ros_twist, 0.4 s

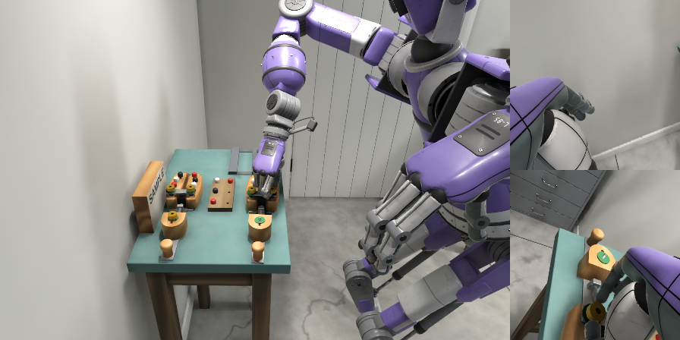R 404 -30 53, 0 -1 -100, 39 92 0, 13, tips 17 27 107, 17 67 108, 7 44 74, -10 40 66. L 269 441 332, 0 0 -100, -98 -18 0, 96, tips 15 12 123, 21 -106 124, 4 -106 125, -13 -107 122. Base. Camera 438 709 573, 1 -85 -52, -100 -1 0

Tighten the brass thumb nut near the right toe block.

right_twist: {linear: {x: 0.000, y: 0.000, z: -0.001}, angular: {x: 0.01, y: 0.00, z: -0.01}}
right_gripper: {position: 0.006}
right_thumb: {thumb_x: -0.001, thumb_y: 0.014, thumb_z: 0.001}
right_index: {index_x: 0.000, index_y: -0.012, index_z: 0.000}
right_middle: {middle_x: 0.000, middle_y: 0.000, middle_z: 0.000}
right_ring: {ring_x: 0.000, ring_y: 0.000, ring_z: 0.000}
left_twist: {linear: {x: 0.000, y: 0.000, z: 0.000}, angular: {x: 0.00, y: 0.00, z: 0.00}}
left_gripper: {position: 0.096}
left_thumb: {thumb_x: 0.000, thumb_y: 0.000, thumb_z: 0.000}
left_index: {index_x: 0.000, index_y: 0.000, index_z: 0.000}
left_middle: {middle_x: 0.000, middle_y: 0.000, middle_z: 0.000}
left_ring: {ring_x: 0.000, ring_y: 0.000, ring_z: 0.000}
cmd_vel: {linear: {x: 0.000, y: 0.000}, angular: {z: 0.000}}
